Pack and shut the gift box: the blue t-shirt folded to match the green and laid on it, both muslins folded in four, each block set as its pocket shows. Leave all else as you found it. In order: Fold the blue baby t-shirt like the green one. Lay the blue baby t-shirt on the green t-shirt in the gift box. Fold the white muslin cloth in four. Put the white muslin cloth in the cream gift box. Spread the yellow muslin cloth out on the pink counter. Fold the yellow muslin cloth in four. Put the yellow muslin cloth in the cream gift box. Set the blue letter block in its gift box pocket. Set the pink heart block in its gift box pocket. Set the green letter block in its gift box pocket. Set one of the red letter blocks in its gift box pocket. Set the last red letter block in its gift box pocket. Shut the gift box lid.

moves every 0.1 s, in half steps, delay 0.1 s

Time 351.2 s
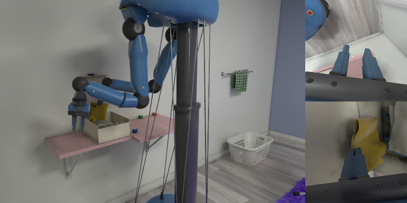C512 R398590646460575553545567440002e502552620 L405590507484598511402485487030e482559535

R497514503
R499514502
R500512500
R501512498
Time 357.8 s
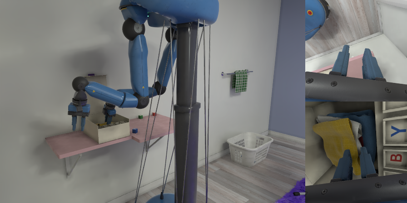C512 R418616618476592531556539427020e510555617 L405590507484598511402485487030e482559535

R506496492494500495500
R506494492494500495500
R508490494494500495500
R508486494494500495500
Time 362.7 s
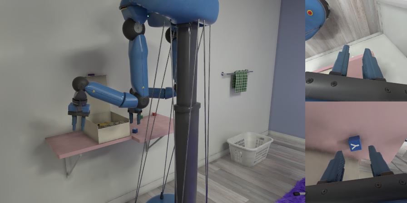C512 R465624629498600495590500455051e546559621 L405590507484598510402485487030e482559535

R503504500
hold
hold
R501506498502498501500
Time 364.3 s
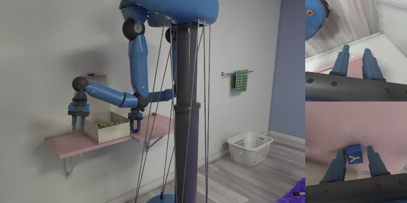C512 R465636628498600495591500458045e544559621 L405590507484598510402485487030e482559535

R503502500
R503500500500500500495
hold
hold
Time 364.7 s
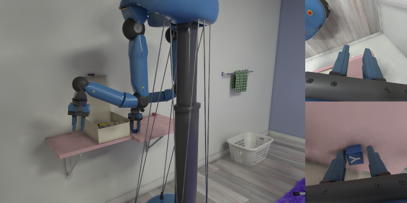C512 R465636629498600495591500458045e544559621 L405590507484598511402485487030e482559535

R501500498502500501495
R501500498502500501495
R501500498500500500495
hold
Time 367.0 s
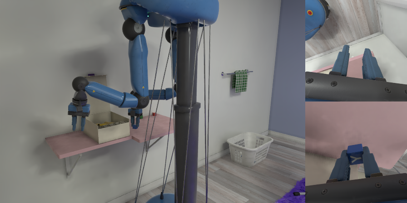C512 R466626629497600496591501458029e547558621 L405590507484598511402485487030e482559535

R500452500500504500500
R500448497500508500500
R498446496500510500500
R497448497498512499500
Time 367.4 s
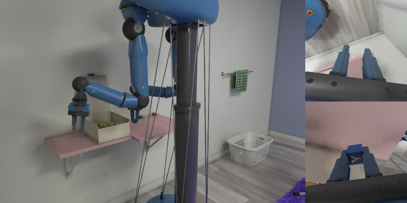C512 R465614628497600496589501454029e547558621 L405590507484598511402485487030e482559535

R495452496498514499500
R494458495500514500500
R488466493500512500500
R480472486500514500500
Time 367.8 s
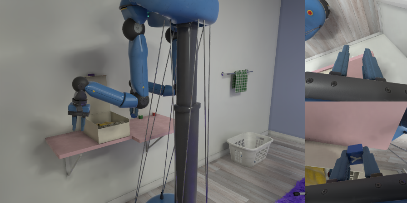C512 R463605628497600496583500445029e544559621 L405590507484598510402485487030e482559535

R472474480500516500500
R466478475500516500500
R462484471500514500500
R460490473500514500500
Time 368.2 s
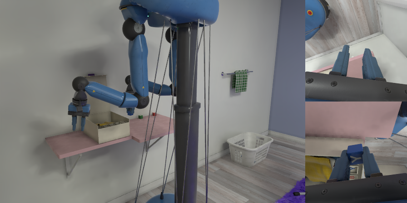C512 R456600623496600496576500435029e536559622 L405590507484598510402485487030e482559535

R462496474500514500500
R463500472499514502500
R462502471499516502500
R462504471500514500500
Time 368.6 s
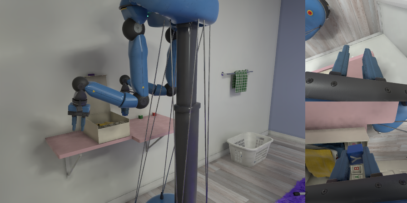C512 R447600617496600497568500427029e528559622 L405590507484598510402485487030e482559535

R465508474500512500500
R471508479499510502500
R477508484499508502500
R485512487
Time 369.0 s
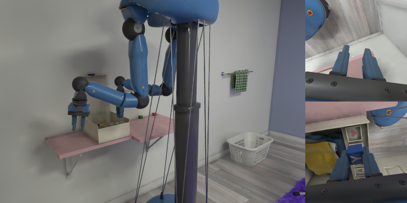C512 R440602612496600497562500422029e521558621 L405590507484598510402485487030e482559535

R492514491500502500500
R495518493
R495520493
R497520495
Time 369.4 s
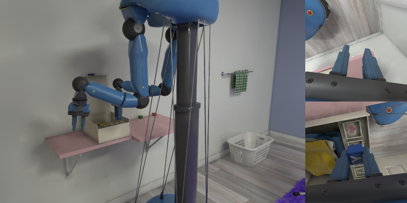C512 R438606611496600497562500421029e520558621 L405590507484598510402485487030e482559535

R497518495
R498514496502502501500
R500510497
R501504498500500500500
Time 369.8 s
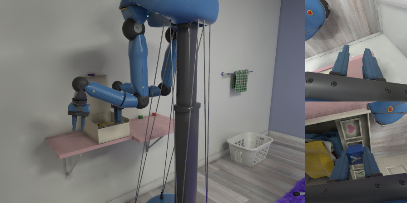C512 R437610610496600497561501421029e519558620 L405590507484598511402485487030e482559535

hold
hold
R502500501
hold
R500502500
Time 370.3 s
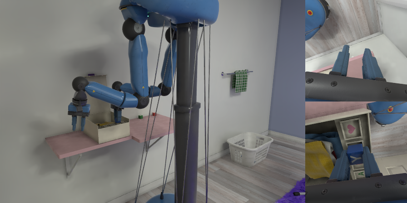C512 R437610610496600497561500421029e519558620 L405590507484598511402485487030e482559535

hold
R503502500
R503504500
R501506498
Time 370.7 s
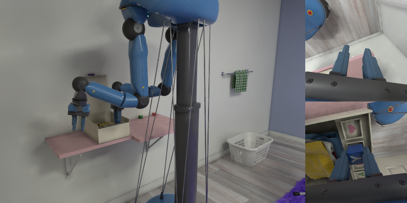C512 R437611610496600497561500421029e519558620 L405590507484598511402485487030e482559535

R501506498
R501504498
R501504498
R501506498
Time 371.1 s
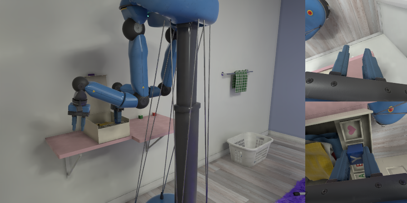C512 R437612610496600497561500421029e519558620 L405590507484598511402485487030e482559535

hold
R503502500
R503502500
hold
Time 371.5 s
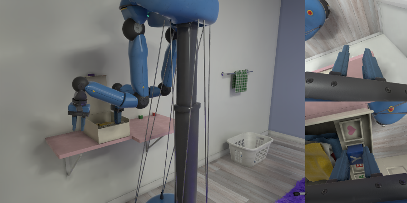C512 R437613610496600497561500421029e519558620 L405590507484598511402485487030e482559535

hold
hold
R501500498500500500510
R501500498500500500505
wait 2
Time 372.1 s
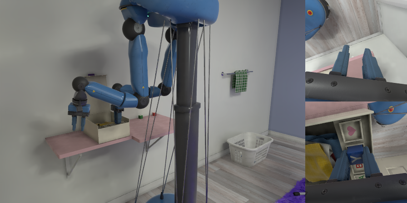C512 R437613610496600497561500421037e519558620 L405590507484598511402485487030e482559535

hold
hold
R502498501500500500510
hold
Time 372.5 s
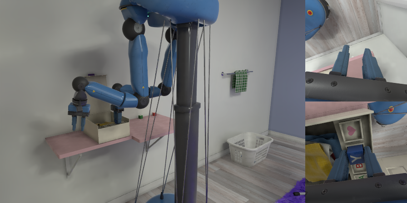C512 R437613610496600497561500421034e519558620 L405590507484598511402485487030e482559535

hold
R501500498
hold
hold
hold
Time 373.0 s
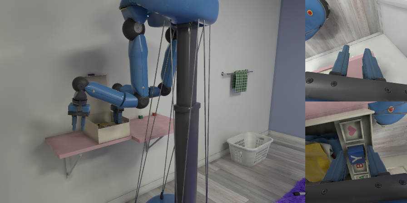C512 R437613610496600497561500421044e519558620 L405590507484598511402485487030e482559535

hold
R503494500
R503486500
R503474500
R502464501
R502460501500500500503
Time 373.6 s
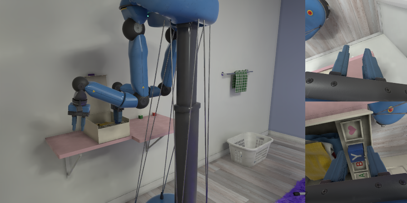C512 R437609610496600497561500421044e519558620 L405590507484598511402485487030e482559535

R502464501
R502476501
hold
R501498498500500500503
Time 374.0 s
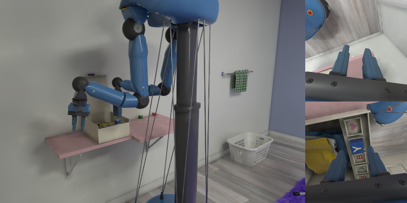C512 R437603611496600497561500421044e518557620 L405590507484598511402485487030e482559535

R501498498500500500503
hold
R503500500
hold
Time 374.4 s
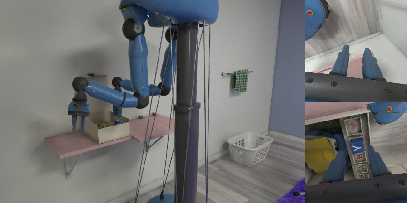C512 R437603611496600497561500421047e518557620 L405590507484598511402485487030e482559535

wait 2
R506496508502508501500
R512492517503518500500
R517490524503524500500
R518488525503528500500
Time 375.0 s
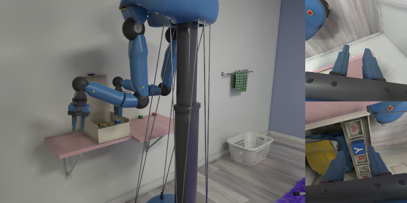C512 R439602614496600498554501416047e520558621 L405590507484598511402485487030e482559535

R521488528503530497500
R522488531503532497500
R519490534503534500500
R519490534503534500500
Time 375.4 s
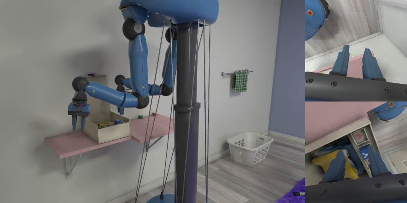C512 R443599620497600501533502406047e523558622 L405590507484598511402485487030e482559535

R519494534501532498500
R516496534501532498500
R513498534500532500500
R511498534500532500500
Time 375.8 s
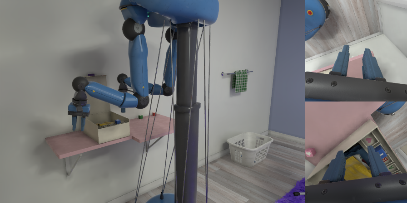C512 R446598628498600502508503400047e526559623 L405590507484598511402485487030e482559535

R508500538499532502500
R507502542500532503500
R506504543499534502500
R504504545499534502500
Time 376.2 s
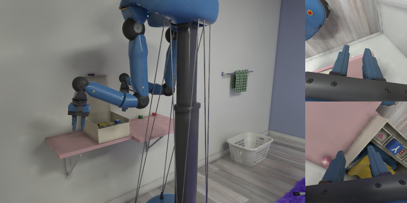C512 R448598637497600502483502401047e526559624 L405590507484598511402485487030e482559535

R500504547497534503500
R499506546497534503500
R496506543497534503500
R494506542499534504500
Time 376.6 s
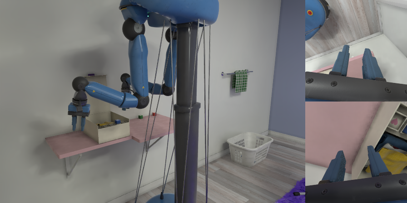C512 R448600647496600500458499409047e525558625 L405590507484598511402485487030e482559535

R492506538499534504500
R491506534497532503500
R488508534497532503500
R486508533497532503500
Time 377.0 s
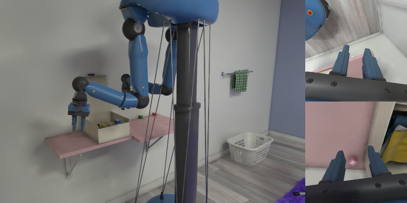C512 R445601655494600500437496423047e522558628 L405590507484598511402485487030e482559535

R485510531497534503500
R482512532496536505500
R482514532496536505500
R483516530496536505500
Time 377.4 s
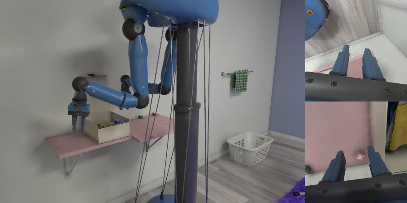C512 R441604663491600499419492442047e519557630 L405590507484598511402485487030e482559535

R483518530496536505500
R483518530496534505500
R486518527496530505500
R485518524497528503500
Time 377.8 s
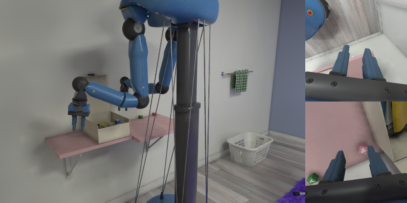C512 R437608670488599498407488466047e515556633 L405590507484598511402485487030e482559535

R486518520497524503500
R489518517497518503500
R491520514499514502500
R492522509500512500500
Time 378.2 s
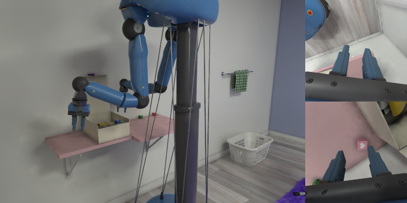C512 R434613674486599498403486482047e512555636 L405590507484598511402485487030e482559535

R489522507500510500500
R488524505499510502500
R488524505500508503500
R489524504500508503500
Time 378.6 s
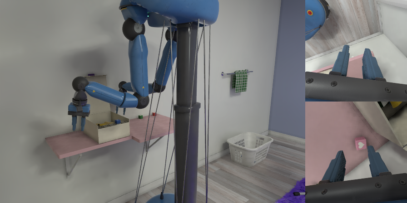C512 R431618676485599499402485491047e510554637 L405590507484598511402485487030e482559535

R490522502500508500500
R492520501500506500500
R493518502500504500500
R494514501499504502500
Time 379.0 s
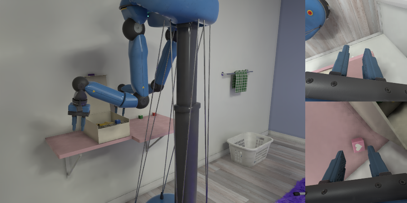C512 R429623677485599499401485496047e507553638 L405590507484598510402485487030e482559535

R497506500
hold
hold
hold
